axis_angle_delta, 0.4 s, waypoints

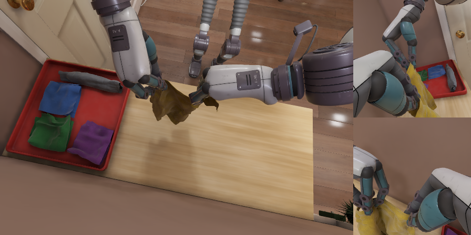R 780 -235 356, -3 34 -94, 100 8 0, 0, tips 19 51 154, 30 62 155, 4 60 154. L 772 -129 328, -12 -35 -93, -27 91 -31, 0, tips 18 -49 154, 31 -58 153, 3 -62 155. Base. Camera 980 -177 765, -29 -1 -96, -14 99 3

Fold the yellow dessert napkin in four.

right position: 0.0 0.0 0.0; thumb: 0.8 3.8 -1.8; index: -0.2 -2.5 -1.2; middle: 0.3 -1.1 -0.6
left position: 0.0 0.0 0.0; rotation: -0.93 -0.10 -0.35 0.1; gripper: 2.8; thumb: 0.4 1.8 0.0; index: -0.1 -2.3 0.1; middle: 0.3 -2.2 0.0
